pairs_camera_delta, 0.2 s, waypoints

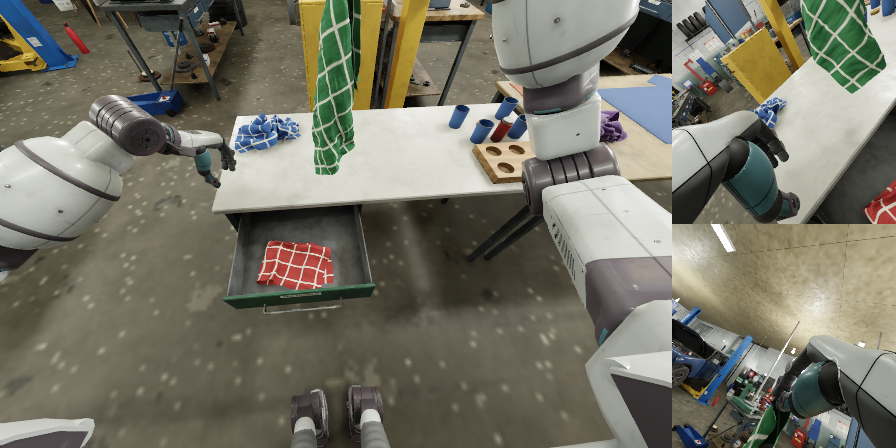R 26 -538 320, -58 -23 78, -36 -79 -50, 0, tips 21 55 153, 33 64 154, 5 63 156. L -336 -150 663, -1 55 84, -25 81 -53, 51, tips 21 -22 153, 30 -93 155, 6 -93 154. Base. Camera 1444, 0 -55 -84

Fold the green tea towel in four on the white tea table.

R: position x=+5 y=-9 z=-15 rotation rx=+1.0 ry=-1.9 rz=-1.1 grip=+1 thumb thumb_x=+4 thumb_y=+30 thumb_z=-14 index index_x=-4 index_y=-17 index_z=-8 middle middle_x=+1 middle_y=-13 middle_z=-7 | L: position x=+0 y=+0 z=+0 thumb thumb_x=+0 thumb_y=+0 thumb_z=+0 index index_x=+0 index_y=-1 index_z=+0 middle middle_x=+0 middle_y=+0 middle_z=-1 | base forward=+0 left=+0 turn_left=+0.0
